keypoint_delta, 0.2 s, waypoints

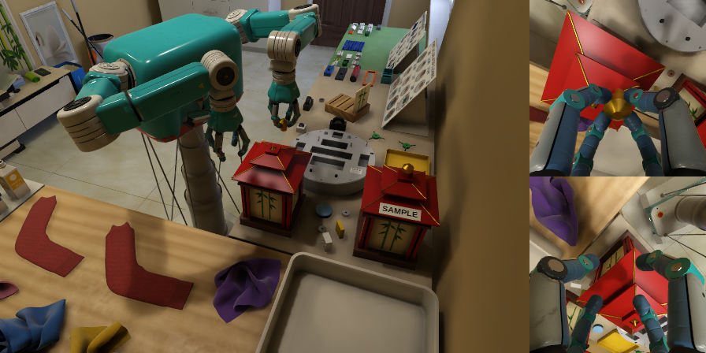R -106 539 715, 0 100 0, 36 0 93, 52, tips 0 -33 123, 33 0 123, 0 33 123, -33 0 123. L 41 541 846, 1 100 -1, 60 0 80, 22, tips 0 18 123, 18 0 123, 0 -18 123, -18 0 122. Base. Camera 872, -2 66 75, 100 2 0

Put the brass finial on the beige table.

R585515567498499495503499503t500500501i500500500m500500500r500500500 L562538594489499490509499514t500483490i473499483m502525485r523499486 B500500500
